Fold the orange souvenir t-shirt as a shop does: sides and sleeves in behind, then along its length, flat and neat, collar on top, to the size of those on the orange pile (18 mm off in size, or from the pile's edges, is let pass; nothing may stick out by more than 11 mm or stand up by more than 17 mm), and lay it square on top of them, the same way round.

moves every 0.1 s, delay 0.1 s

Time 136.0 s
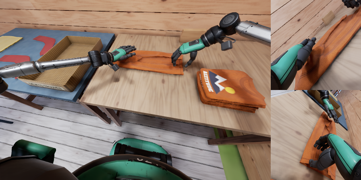C557 R562590349498600500402498522045t515517624i521577625m504577626r487577622l472579610e608536268 L484602369527590533442543430029t555396575i527357597m504346602r482355598l460377585e394543286 E511546

hold
R500499500500500500500 L500500499
hold
hold
R500501499 L500502500
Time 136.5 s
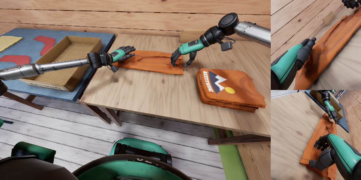C557 R561591350498600500402498520045t515516624i521577625m504577626r487577622l472579610e607536268 L484603369528590534443544431029t555396575i527357597m504346602r482355598l460377585e393543286 E511546

R500503499e500497500 L500504500
R500505500 L500506500
R500505501 L500507500
R500507500 L500510500
R501508500 L501511501
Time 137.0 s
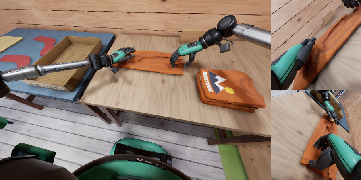C557 R561593350498600500402498520045t515516624i521577625m504577626r487577622l472579610e607536268 L484606369528590534443544431029t555396575i527357597m504346602r482355598l460377585e394546286 E511546

R501508500 L501512501
R501509500 L500512501
R501509501 L500513501
R501509500 L500512501
R500508500 L501511502
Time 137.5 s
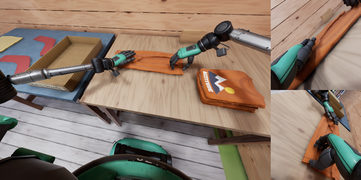C557 R562597350498600500402498520045t515516624i521577625m504577626r487577622l472579610e606539269 L484612370528590534443544431029t555396575i527357597m504346602r482355598l460377585e396550286 E511546

R500508500 L501511502
R500507500 L501510502
R500507500 L500509502
R500506500 L501506502
R500504500 L500505502
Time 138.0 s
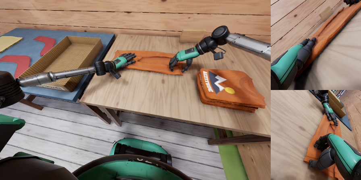C557 R562601350498600500402498520045t515516624i521577625m504577626r487577622l472579610e606540269 L484617371528590534443544431029t555396575i527357597m504346602r482355598l460377585e398553286 E511546

R501502500i500501500
Rm501501499
hold
hold
hold
Rm500500501 L500501500
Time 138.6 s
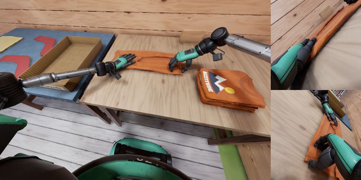C557 R562602350498600500402498520046t515517624i521577625m505578624r487577622l472579610e606541269 L485618371528590534443544431029t555396575i527357597m504346602r482355598l460377585e398554287 E511546

R500502499t499500501 L500501499
R500502497 L500501497
R499502494 L500500495
R499502492t500499500 L500500493
R500502490m499500501 L499500491
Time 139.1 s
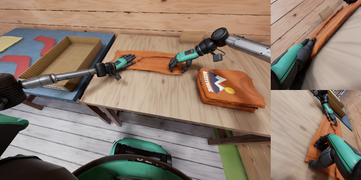C557 R562602349498600501402498520046t514517625i521577625m504577625r487577622l472579610e607541268 L485618370528590534443544431029t555396575i527357597m504346602r482355598l460377585e397555285 E511546

R500502488 L499500489
R499502486t501499500 L499500487m500500499
R499502484t502499500i500500501e510496490 L499500486
R499502484 L499500485
R499502483m501501500 L499500484m500500499
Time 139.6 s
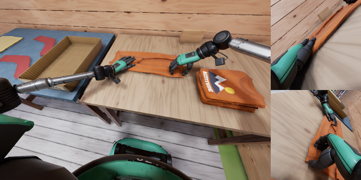C557 R561602342498600501402498520046t515516625i521578626m503577626r487577622l472579610e612539263 L484618363528590534443544431028t555396575i527357597m504349605r482355597l460377585e394555281 E511546

R499502482t501500500i501499500 L499501483m500500499
R499502480 L499500482m500500498e492496493
R499502479 L499500481m501499497e492496492
R499502479 L498500481m501495491
R499502479t500501500i500500499 L498500480m501494490
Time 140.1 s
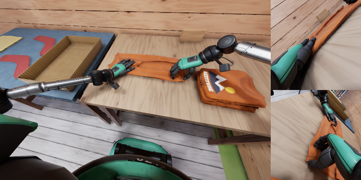C557 R561601333498600501402498520046t516516625i521577626m504577625r487577622l472579610e617538256 L483618354528590534443544431028t555396575i527357597m505349605r482355597l460377585e390555277 E511546

R498502479 L498501480m500497494
R498502478t499501499 L499500480m500499500
R498501478 L499500480m499502504
R499501478e508495486 L498500480
R499501479t500499500 L498500480m500501502
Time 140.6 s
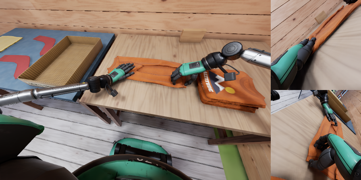C557 R560602323498600501402498520045t515517624i521577625m504577625r487577622l472579610e621537248 L482618344528590534443544431029t555396575i527357597m504347602r482355597l460377585e386554271 E511546

R498501480 L498500481
R498502480 L499500482
R499501481 L499501482
R499501482i500500501 L499500484m500500499
R499501484 L498500485
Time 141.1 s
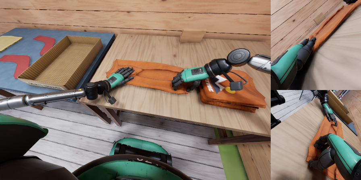C557 R559601314498600501402498520046t515516624i521577625m504577625r487577622l472579610e625536241 L481618335528590534443544431029t555396575i527357597m505347602r482355597l460377585e384552267 E511546

R499501485 L499500485m500500499
R499501486 L499501487
R499502487 L499500488
R499502489m500499500 L499500490
R500501490 L499500491
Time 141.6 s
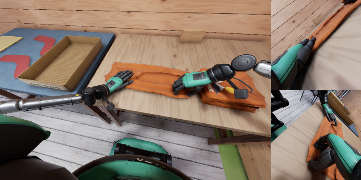C557 R558601308498600501402498520046t515516624i521577626m504578625r487577622l472579610e626536237 L481618329528590534443544431029t555396575i527357597m505347601r482355597l460377585e382551264 E511546

R500501492 L500501493
R500501495 L500500496
Ri500499499 L500500498
hold
hold
R500501499
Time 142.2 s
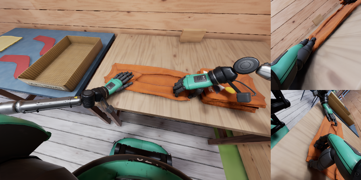C557 R558601306498600501402498520045t515516624i521577625m504577625r487577622l472579610e627536235 L481618327528590534443544431029t555396575i527357597m505347601r482355597l460377585e382550263 E511546

Rm500501500
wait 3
Ri500500501
hold
Rm501501501
L500497500
L500492500
Ri500501500 L500486500
L500481500
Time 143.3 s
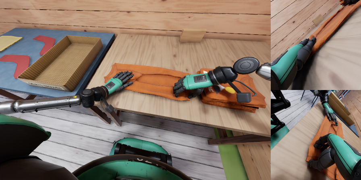C557 R558601306498600501402498520046t515516624i521577626m505577625r487577622l472579610e627536235 L481615327528590534443544430029t555396575i527357597m505347601r482355597l460377585e381549263 E511546

Rm500501500 L500478500500501501500
Ri500501499 L501477500499502501500
L502476502497504502500
L504475504496505504500
L506474506495507506500
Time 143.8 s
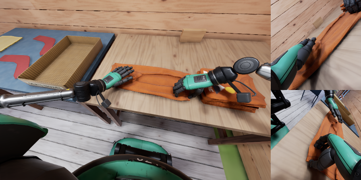C557 R558602306498600501402498520046t515516624i521578625m504577625r487577622l472579610e627536235 L481604327526592530439540432029t555396575i527357597m505347601r482355597l460377585e380543263 E511546

Rm499500501 L510474507495508506500
Ri500500501 L513474509495508505500
L515476510495508505500
L517479511495508505500e512500524
Ri501500500 L519481511495508505500e515501527
